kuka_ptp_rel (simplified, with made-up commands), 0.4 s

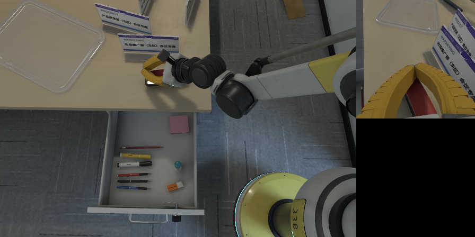R joints 43 50 152 21 40 -47, 619 -465 287, 72 -36 -59, -22 -93 29, 0. Torso joints 33. Camera 495 -29 1028, 2 -34 -94, -100 -2 -1

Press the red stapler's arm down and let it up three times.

PTP_REL {A1 0.18, A2 -2.18, A3 -1.24, A4 0.22, A5 0.01, A6 -0.28}
